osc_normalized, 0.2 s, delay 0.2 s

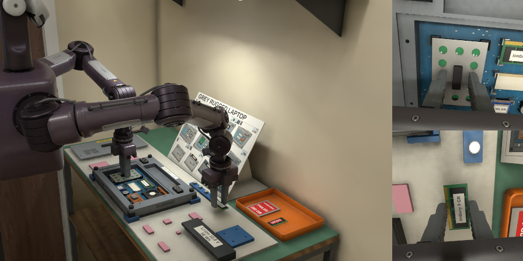R 587 -180 828, 1 0 -100, 99 11 1, 29. L 384 148 833, 1 0 -100, 8 -100 0, 29. Base. Camera -70 -1274 1564, 43 83 -36, 89 -46 1

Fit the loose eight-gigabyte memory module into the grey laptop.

[-0.012, 0.008, 0.114, 0.000, 0.000, -0.027, 0.99, 0.001, 0.039, 0.111, 0.000, 0.000, 0.000, 0.48, 0.000, 0.000, 0.000]
